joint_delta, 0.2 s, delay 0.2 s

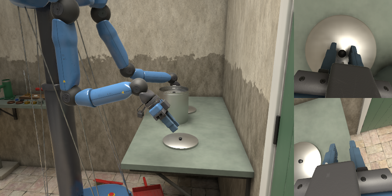R joints 5 -8 113 0 -63 0, 529 -253 171, 67 -6 -74, -8 -100 0, 30. L joints 30 17 65 9 -59 -23, 559 456 29, 40 7 -91, 17 -99 0, 30. Torso joints 769. Base. Camera 589 -1239 584, -17 95 -28, 99 16 -3

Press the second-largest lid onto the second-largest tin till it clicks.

L500498502500500501470 B500500500
